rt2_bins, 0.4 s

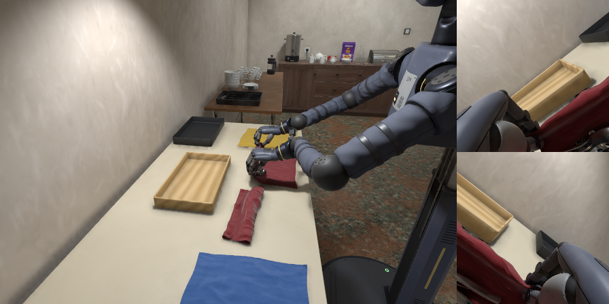R 617 -205 856, 44 6 -89, 89 12 45, 0, tips 15 38 125, 21 49 125, 3 46 125, -12 47 122, -28 76 109. L 591 32 858, 44 6 -89, -89 -12 -45, 0, tips 14 -38 125, 21 -50 126, 5 -47 126, -12 -47 122, -28 -49 109. Base. Camera 375 970 1409, 29 -85 -44, -95 -32 -1

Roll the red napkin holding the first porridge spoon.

0 120 127 125 130 112 128 255 128 128 128 128 128 128 128 128 128 128 128 128 129 126 128 119 127 126 130 113 128 255 128 128 128 128 128 128 128 128 128 128 128 128 128 128 128 128 128 128
